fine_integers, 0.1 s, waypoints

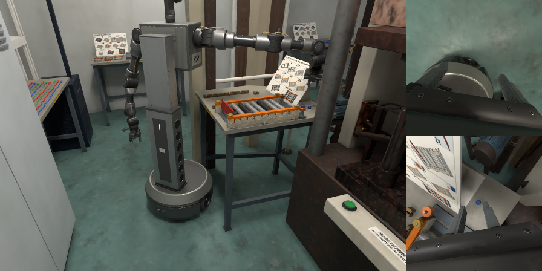R 337 -867 1022, 45 0 -89, -3 -100 -2, 36. L -22 384 471, 0 0 -100, 98 18 0, 110. Base. Camera -1402 -974 1549, 78 41 -48, 45 -89 -2
33676,-86735,102191,-30497,563,-7192,3563,-2216,38407,47062,-20070,-24162,48,11000,0,0,0

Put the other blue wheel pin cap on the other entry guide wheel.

34920,-87076,97824,-30418,-300,-7482,3563,-2285,38395,47091,-20075,-24168,48,11000,7,-3,1
